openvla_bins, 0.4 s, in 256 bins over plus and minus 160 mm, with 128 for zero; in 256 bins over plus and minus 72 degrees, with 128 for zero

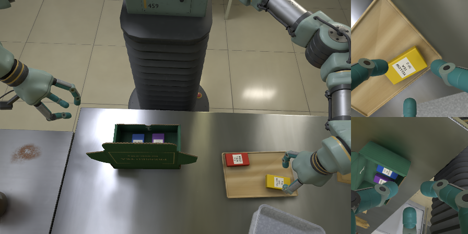R -302 -29 673, 40 43 81, 4 -89 45, 32, tips 0 -24 147, 21 12 147, -21 12 147. L 350 178 708, -2 44 90, 98 19 -7, 59, tips 0 37 147, 32 -19 147, -33 -18 146. Base. Camera 789, 2 -45 -89

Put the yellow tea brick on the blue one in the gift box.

128 128 128 128 128 128 58 128 128 128 128 128 128 128 128 128 128 129 128 128 128 128 106 128 128 128 128 128 128 128 128 128 128 128 128
